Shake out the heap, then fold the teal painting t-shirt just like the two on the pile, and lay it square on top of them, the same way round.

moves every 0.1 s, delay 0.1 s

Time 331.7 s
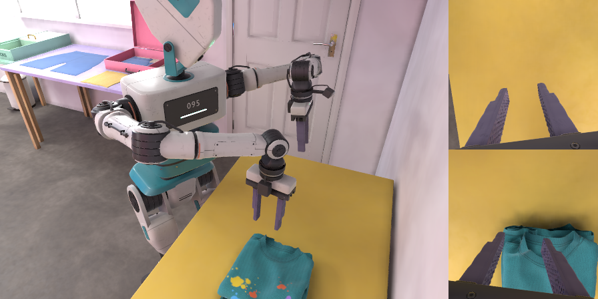C532 R530671424499600497583499444059e457595412 L566648490513599496462501407046e581600562

R502482497497497502512
R502481497496497502500
R503480498496497502512
R503479497496498502500
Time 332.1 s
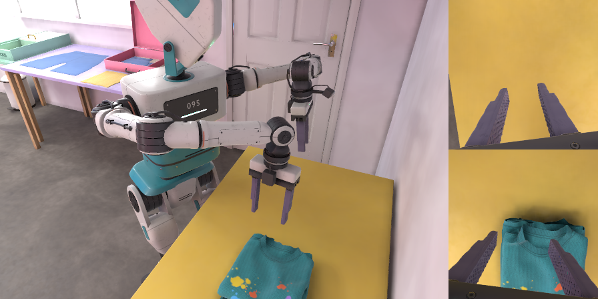C532 R530663423495600492586500448082e460590415 L566648490513599496462501407046e581600562

R503479497497498502511
R504478496497497502500
R505478496496497502512
R505477496496497502500
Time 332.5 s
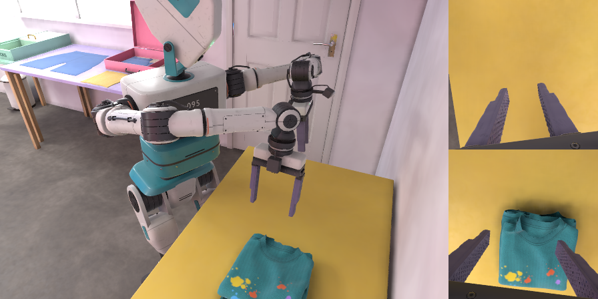C532 R532653421493599487588500452105e463586420 L566648490513599496462501407046e581600562

R504476496497497502512
R504475496497497502500
R505475496496497502500
R504483497
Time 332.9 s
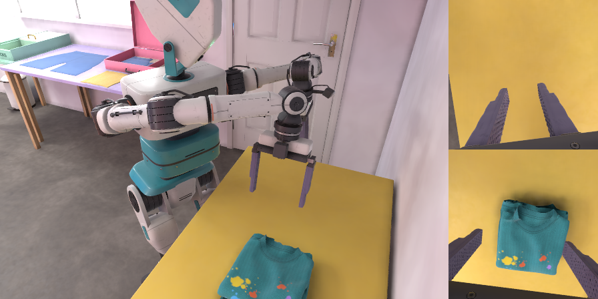C532 R534642419491598481590500456128e466582426 L566648490513599496462501407046e581600562

R502493499
L500500500
hold
hold
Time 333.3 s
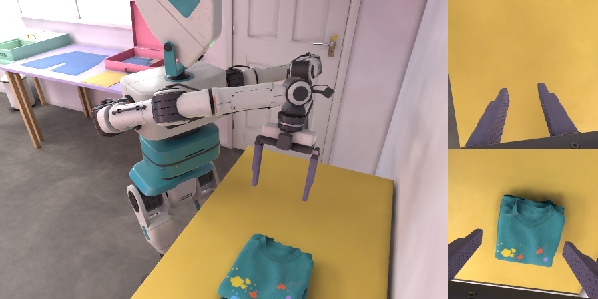C532 R535638419490597479590500457128e467580429 L566648490513599496462501407046e581600562

hold
hold
hold
hold
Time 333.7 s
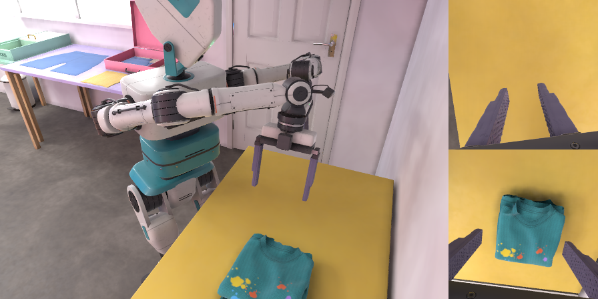C532 R535638419490597479590500457128e467580429 L566648490513599496462501407046e581600562

hold
hold
hold
hold
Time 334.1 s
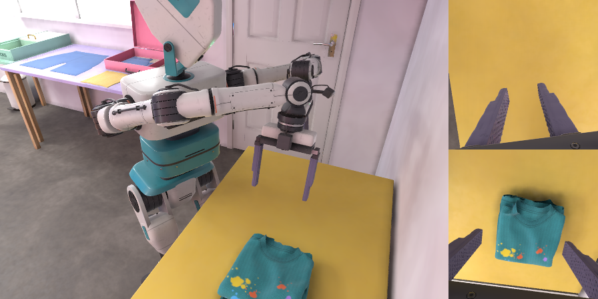C532 R535638419490597479590500457128e467580429 L566648490513599496462501407046e581600562

done
